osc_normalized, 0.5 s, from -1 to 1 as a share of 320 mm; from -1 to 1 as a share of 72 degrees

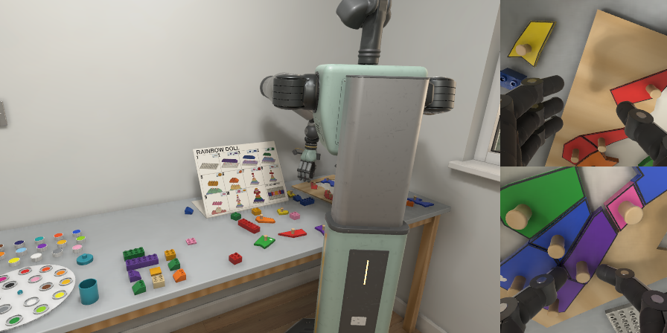R 595 -188 36, 10 -19 -98, 98 19 7, 27, tips 0 -25 145, 23 100 131, 0 20 147, -23 102 130. L 528 72 86, -5 3 -100, 80 -60 -6, 51, tips 0 42 145, 23 -27 147, 0 -27 147, -23 -28 147. Base. Camera -989 345 608, 95 1 -30, 2 -100 3

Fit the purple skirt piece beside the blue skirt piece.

[0.000, 0.000, 0.000, 0.000, 0.000, 0.000, 0.59, 0.000, 0.008, 0.004, 0.000, 0.001, -0.001, 0.000, 0.000, 0.000, 0.000, 0.000, 0.000, 0.001, 0.000, -0.003, 0.000, 0.000, 0.000, 0.54, 0.000, -0.032, 0.001, 0.000, 0.008, 0.000, 0.000, 0.008, 0.000, 0.000, 0.008, 0.000, 0.000, 0.000, 0.000]
